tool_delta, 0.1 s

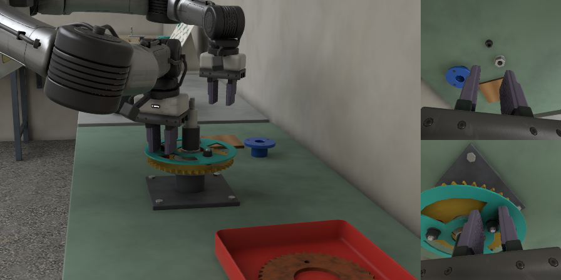R -86 310 1077, 2 100 7, -94 0 33, 23. L 33 256 1288, 0 100 0, -95 0 32, 30. Base. Camera 418, 1 27 96, 100 -3 0

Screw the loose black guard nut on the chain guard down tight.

R500500500500500499485 L500500500 B500500500
